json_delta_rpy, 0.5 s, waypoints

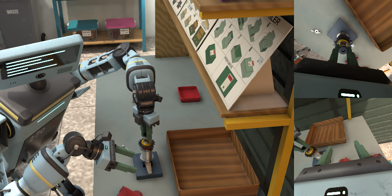R 634 -120 229, 71 51 -49, 58 -81 -1, 69. L 576 95 174, 1 0 -100, 92 -40 1, 24. Base. Camera 1126 -899 1062, -41 74 -53, 88 47 -1

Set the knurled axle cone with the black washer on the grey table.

{"right": {"position": {"x": -7.8, "y": 12.0, "z": -7.4}, "rotation": {"roll": 0.0, "pitch": 0.0, "yaw": 0.5}}, "left": {"position": {"x": -8.0, "y": 8.6, "z": 36.3}, "rotation": {"roll": 0.0, "pitch": 0.0, "yaw": -1.5}, "grip": 0.17}}
